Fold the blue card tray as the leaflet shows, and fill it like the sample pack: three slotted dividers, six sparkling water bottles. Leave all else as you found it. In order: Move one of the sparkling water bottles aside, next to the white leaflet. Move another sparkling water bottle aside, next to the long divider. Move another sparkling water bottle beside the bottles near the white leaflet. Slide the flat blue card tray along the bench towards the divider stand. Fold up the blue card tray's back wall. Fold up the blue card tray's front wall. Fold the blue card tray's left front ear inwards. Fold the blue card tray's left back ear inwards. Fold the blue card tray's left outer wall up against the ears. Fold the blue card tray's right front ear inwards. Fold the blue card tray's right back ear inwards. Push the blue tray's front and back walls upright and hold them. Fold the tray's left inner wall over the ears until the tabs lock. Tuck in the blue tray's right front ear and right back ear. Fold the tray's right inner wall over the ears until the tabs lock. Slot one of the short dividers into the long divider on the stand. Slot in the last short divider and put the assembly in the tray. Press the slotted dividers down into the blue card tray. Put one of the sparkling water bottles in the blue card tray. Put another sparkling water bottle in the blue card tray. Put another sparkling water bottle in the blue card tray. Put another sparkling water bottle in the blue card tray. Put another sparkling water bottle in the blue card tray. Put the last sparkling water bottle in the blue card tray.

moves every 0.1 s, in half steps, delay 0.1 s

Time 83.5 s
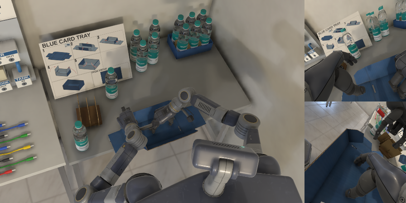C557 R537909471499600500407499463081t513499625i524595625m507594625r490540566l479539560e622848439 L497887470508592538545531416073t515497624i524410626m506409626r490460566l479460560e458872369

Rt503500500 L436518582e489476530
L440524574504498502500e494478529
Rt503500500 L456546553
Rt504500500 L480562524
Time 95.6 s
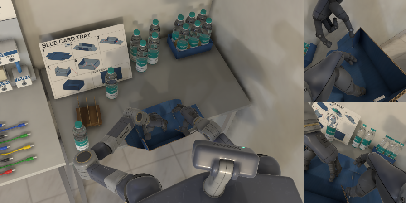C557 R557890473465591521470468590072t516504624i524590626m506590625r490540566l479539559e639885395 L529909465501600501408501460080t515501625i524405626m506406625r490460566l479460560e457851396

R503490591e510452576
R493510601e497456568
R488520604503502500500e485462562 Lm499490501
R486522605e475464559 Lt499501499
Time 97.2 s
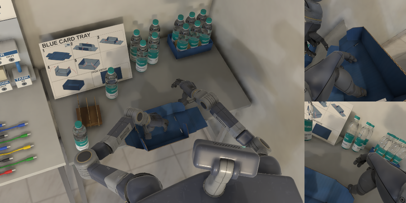C557 R557896511466592520469470590065t511511625i524590626m506590625r490540566l479539559e636869421 L529910465501600501408501460087t515504624i524405626m506398625r490460565l479460559e457851397

R446500458492498499500 Lt501464497i499515500m500517499r500500497l501500498
R437510473492498496500t504495499e469494519 Lt501481499i499509500m500503500r500500497l501499498
R437522491492498496500t503499500e461486528 Lt500496500i500503500m500495501r500500497l501499498
R443532506493498497500t502502500e458486527 Lt500505501i500499500m500492501r500500497l500500498
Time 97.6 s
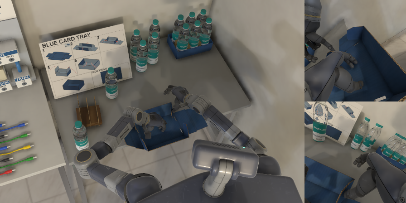C557 R546896501469594513466476591081t516495624i524590626m506590625r490540566l479539559e631870423 L528909465500600500409500459050t515481625i523413626m506420624r490460562l479460556e457850397

R459528512496498498500t501504501 Lt500510501i500496500m500492501r500500497l500500498
R477516509497500500500t501505500 Lt500512500i500494499m500494500r500499498l500500498
R500492507t500505501 Lt500513500i500493499m500495500
R519468506500500500500t500505500 Lt500514500r499498500
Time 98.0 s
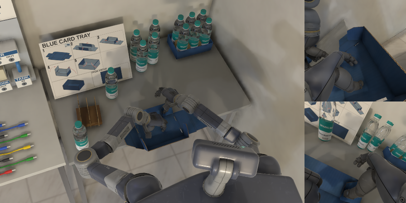C557 R537901502470595509465481592078t517497624i524590626m506590625r490540566l479539559e624868427 L529909466500600500409500460056t516483625i523412626m506411625r491460558l479460553e457850397

R532448511t499505500 Lt500513500i500497500m500496500r499499502l500500501
R539436517t499504500 Ll500500502
R534440520t498502500 Lt500510500m500496501r500500503l500501503
R524456517 Lr500500503l500501503
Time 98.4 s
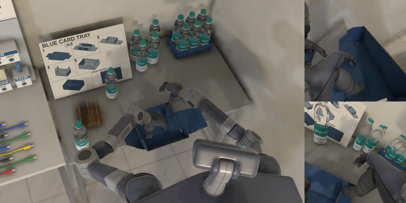C557 R543891505470595509465481592072t516503624i524590626m506590625r490540566l479539559e628864429 L529909466500600500409500460068t516491624i524408626m506410625r490459559l479460554e457850397

R512474511t499500500 Li500499500
R503490505 Lr500500502l501500502
Lt500504500m500497501
Li500499500
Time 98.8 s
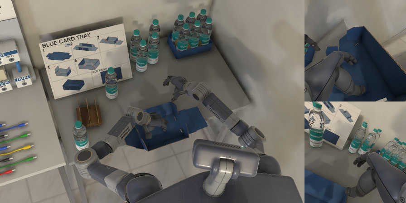C557 R546884507470595509465481592072t515503624i524590626m506590625r490540566l479539559e630861431 L529909466500600500409500460074t515497624i524407626m506409625r490459562l478461556e457851397

Lm500497501r500501501l500500501
Li500499500
hold
R501504502
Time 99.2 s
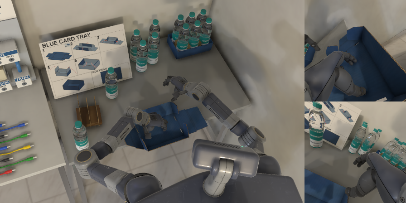C557 R546884507470595509465481592072t515503624i524590626m506590625r490540566l479539559e630861431 L529909466500600501409501460078t515501624i524406626m506408625r490460564l479461558e457851397

R502504503
R501504502
hold
Lr500500501
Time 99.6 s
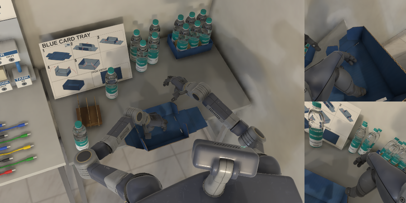C557 R546885507470595509465481592072t515503624i524590626m506590625r490540566l479539559e630862430 L529910465501600501408501460080t515502624i524406626m506408624r490460564l479461558e457851397

R500500500
R509502491502502499500e511502495
R518504477506502498500e525514483
R534508459512504496500e536534460
R552512441515506494500
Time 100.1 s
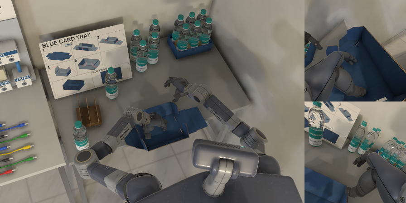C557 R548885505471595511466479591072t515503624i524590626m506590625r490540566l479539559e632863429 L529910466501600501408501460080t515502624i524406626m506408624r490460565l479461558e457851397

R562514429518508495500
R568514423520508493500
R568514423521508492500e526564381
R565516425521508492500e511558370
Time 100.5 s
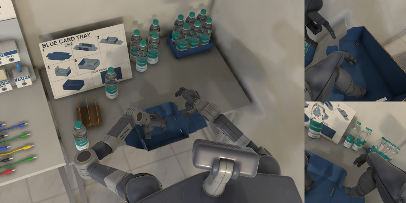C557 R562888491476593526470467590072t515503624i524590626m506590625r490540566l479539559e641877410 L529910465501600501408501460080t515502624i524406626m506408624r490460565l479461558e457851397

R558518432517506493500e491552366
R545516446515506494500e492532385
R538516453515506494500e517506410
R534526459515506497500e541486427
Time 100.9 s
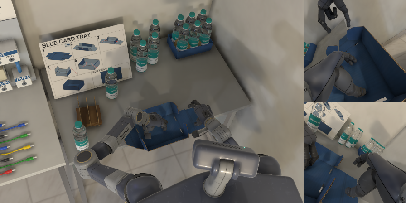C557 R575891477482589541473455585072t515503624i524590626m506590625r490540566l479539559e642887381 L529910465501600501409501460080t515502624i524406626m506408625r490460565l479461558e457851397

R524556468516506498500e542480434
R508582477516506501500e519488440
R490578493514504502500e495502465
R475558510511502502500e479512495
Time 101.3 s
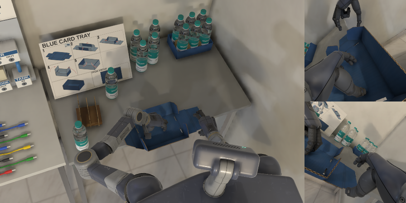C557 R581902470485583554477444580072t515503624i524590626m506590625r490540566l479539559e649885366 L529910465501600501409501460080t515502624i524406626m506408625r490460565l479461558e457851397

R471528525e476514522
R474500533501500502500e474514533
R488474528498498501500
R504454517497496502500
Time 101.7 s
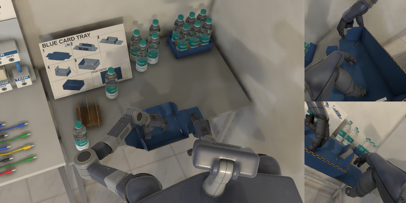C557 R576909474484580558479440577072t515503624i524590626m506590625r490540566l479539559e644887368 L529910465501600501409501460080t515502624i524406626m506408624r490460565l479461558e457851397

R523440518495490506500t500502501
R532430524491484511500t500503501
R509422520490484514500t500505501
R475424510491484511500t501507501
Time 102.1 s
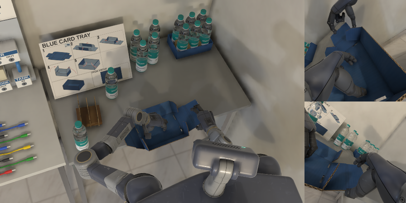C557 R579896479476582553476443578077t514498624i524590626m506590625r490540566l479539559e655880379 L529910466501600501409501459081t516503624i523405626m505408624r490460565l479461558e457851397

R447440501491486509500t500502500
R431456495491486509500t500499500e496474571
R427476490491488509500e484488560
R429490486493490507500
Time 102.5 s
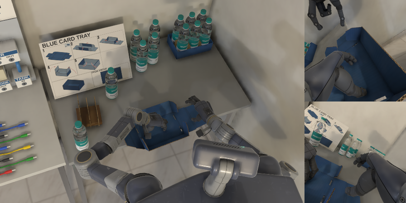C557 R568882480464583543471446579071t515504625i524590626m506590625r490540566l479539559e660871397 L529910466501600501409501459081t516503624i523406626m506408624r490460565l479461558e457851397

R435500485495490506500
R446504486493492505500
R473502492494494502500
R498498501496496498500
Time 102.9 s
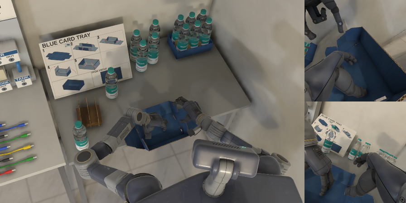C557 R555881477458583537468449580072t515503625i524590626m506590625r490540566l479539559e654872405 L529910466501600501409501459081t516503624i523406626m506408624r490460565l479461558e457851397

R530492515494498495500
R553486526488498489500e550420533
R558476530481496484500
R548468527481494479500
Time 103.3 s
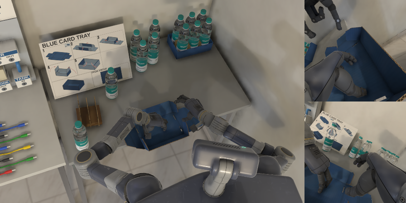C557 R559880479460587529464456582072t515503625i524590626m506590625r490540566l479539559e660862410 L529910466501600501409501459081t516503624i523406626m506408624r490460565l479461558e457851397

R528462519482496478500
R511464512483496480500t500496500i500505500m500505500 L497522492
R498478504488498486500t500487499i500513499m500513500 L494510492
R494492499494500495500t500486498m500515500 L489492488498504501500e492490499
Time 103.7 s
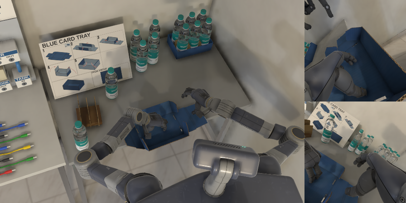C557 R567873483473595518456471585073t515503625i524591626m506590625r490540566l479539559e664839421 L529910466501600501409501459081t516503624i523406626m506408624r490460565l479461558e457851396

R492502496496500498500 L485464486498504501500e482476495
R489502495i500504499 L482434485500502500500t499492500i500506500m501506500e478468493
R488502494496502498500 L485426482502494496500t500478500i500513500m500512499r500500499l500500499e473472482
R485504493493502497500 L488436479504484492500t500488500i500505500m500506499r500500501l500500501e469480470
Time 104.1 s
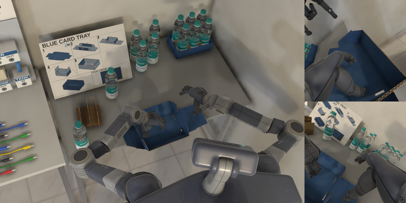C557 R565872483477597512454478586096t515488623i524604624m506606625r490540566l479539559e663836424 L526902464500600500408500461077t515499625i524407626m506407625r490460565l479461558e453847395

R482506495493502497500 L496458481507476490500t500505500i500497500m500498500
R479508495495502496500 L502480482507470490500
R478508496492502496500e475492523 L507490483506468488500
R477508495492502496500e473488524 L508492484508468487500
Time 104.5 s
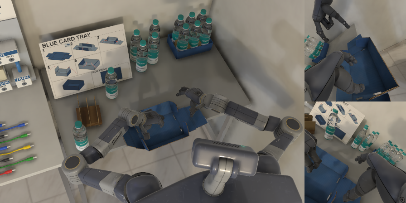C557 R562874482480598508455484588096t515488623i524605624m506606625r490540566l479539559e658835428 L525892460506600506416509446068t515494625i524410626m506411625r490460566l478461559e447844387

R475508493492502496500e475488523 L507494483509468489500
R474510494490502497500 L509496481507470490500
R474510494489502495500 L510494483506470488500
R472510495489504495500 L508494484508468487500
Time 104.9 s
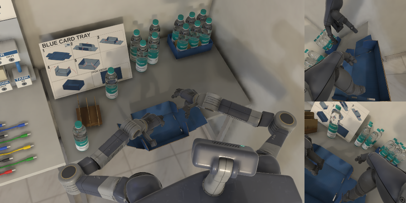C557 R556876481483599501456491589096t515488623i524605624m506606625r490540566l479539559e652833433 L527891457513598515433519428072t515497625i524409626m506410625r490460566l478461559e445849378

R471510494489504495500 L507496483509468489500
R473508492492502496500 L507496483509468489500
R474508494492502496500 L508494484507468490500
R474510494489502495500 L510494483507468490500
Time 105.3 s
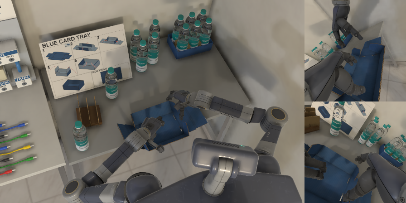C557 R550878479487599494458500591096t515488623i524605624m506606625r490540566l479539559e645832437 L529890454518595525455530416072t515497625i524409626m506410625r490460566l478461559e450863368

R475510496490502497500 L508496484507468490500
R477508495492502496500 L508496484507468490500e559560456
R478508493492502496500 L508494484509468489500
R481506494492502496500 L508494484509468489500
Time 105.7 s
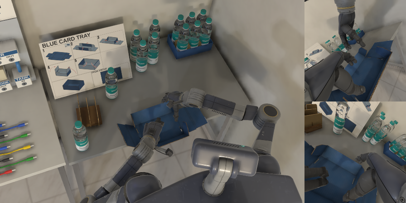C557 R545880478489599487459508591096t515488623i524605624m506606625r490540566l479539559e637832441 L531889451518593533476537410072t515497625i524409626m506410625r490460566l478461559e463879358

R484506494493502497500 L508494484507468490500
R485506496496502498500e479494508 L508496484507468490500
R488506496496502498500 L510494483507470490500
R488502496496500498500 L510494483507470490500
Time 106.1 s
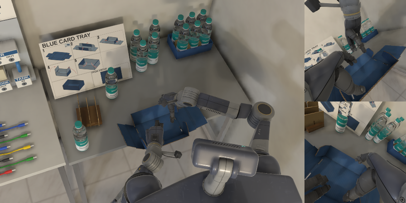C557 R540882477492598481461514591096t515488623i524605624m506606625r490540566l479539559e632831442 L533887448517588545506544411072t515497625i524409626m506410625r490460566l478461559e477887349

R490502497497500500500 L508496487509472491500
R493502497499502498500 L507496490505476494500
L504498492502486496500
R500498500500500500500 Le496498505
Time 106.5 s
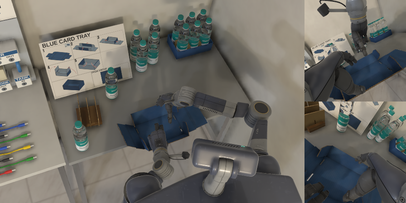C557 R538883477493598479462517591096t515488623i524605624m506606625r490540566l479539559e629831443 L535886446513584553528548417072t515497625i524409626m506410625r490460566l478461559e483890348

R502498499
hold
hold
hold
R500498497 L500498497
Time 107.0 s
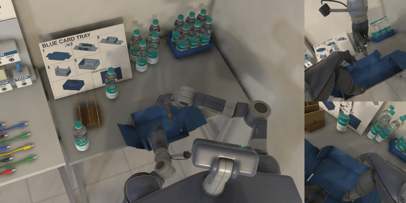C557 R538883477493598479462517591096t515488623i524605624m506606625r490540566l479539559e629831443 L535886445512584553530548417072t515497625i524409626m506410625r490460566l478461559e482890349

L502496496
R500496497
hold
L500500497
